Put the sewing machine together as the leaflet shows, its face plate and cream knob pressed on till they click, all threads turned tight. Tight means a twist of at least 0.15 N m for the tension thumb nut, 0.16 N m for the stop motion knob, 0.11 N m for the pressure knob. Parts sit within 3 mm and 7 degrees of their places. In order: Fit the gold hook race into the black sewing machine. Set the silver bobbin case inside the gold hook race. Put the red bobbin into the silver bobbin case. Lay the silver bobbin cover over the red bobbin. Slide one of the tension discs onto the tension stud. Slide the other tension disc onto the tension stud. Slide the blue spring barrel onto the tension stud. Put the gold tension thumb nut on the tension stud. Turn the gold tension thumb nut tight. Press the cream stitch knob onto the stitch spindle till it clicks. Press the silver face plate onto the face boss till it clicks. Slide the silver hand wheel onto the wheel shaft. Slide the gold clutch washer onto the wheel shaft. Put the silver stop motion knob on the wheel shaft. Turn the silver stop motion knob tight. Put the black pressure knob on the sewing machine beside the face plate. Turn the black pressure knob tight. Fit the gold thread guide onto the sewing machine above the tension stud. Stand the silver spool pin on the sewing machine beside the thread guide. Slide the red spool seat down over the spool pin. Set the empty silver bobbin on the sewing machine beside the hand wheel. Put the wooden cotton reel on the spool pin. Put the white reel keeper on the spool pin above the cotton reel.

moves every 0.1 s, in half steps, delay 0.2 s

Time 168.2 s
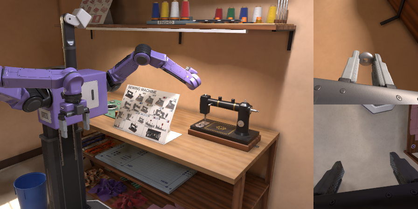C517 R421608496500600500564500577094e340548476 L560575663506485599562423485029e485540596

L563548332506550555500
L550554329507548553500
L538558325508548552500
L526560328509546550500e480504477
L520560336509544547500
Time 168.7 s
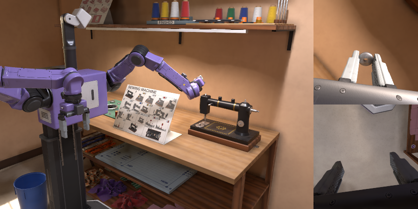C517 R421608496500600500564500577094e340549476 L572584630542490590577451459029e480541590

L513550364507538540500
L511538397505528529500
L506522439502518517500
L502512471
hold
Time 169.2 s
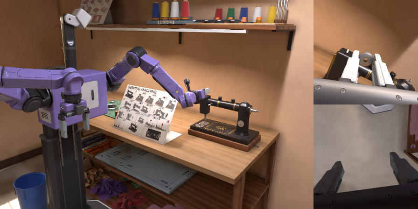C517 R421608496500600500564500577094e340549476 L575593605563499578574472439029e478542587

hold
L500500500
hold
L500502500
L500518500
L502540501502500501500
